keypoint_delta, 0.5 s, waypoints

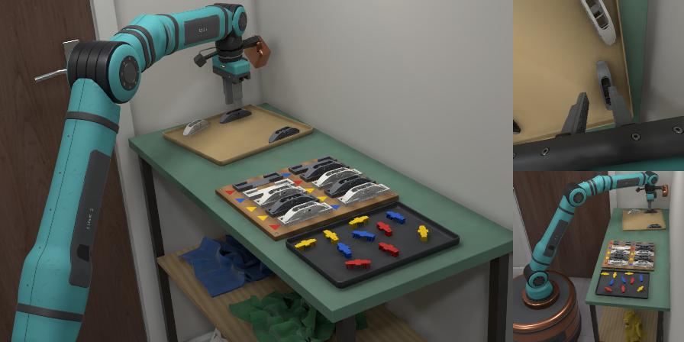R -122 702 2053, -3 100 6, -58 -6 81, 31. Camera 761, -4 40 91, 100 9 0

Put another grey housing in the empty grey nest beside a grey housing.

R499509517497501501497500501
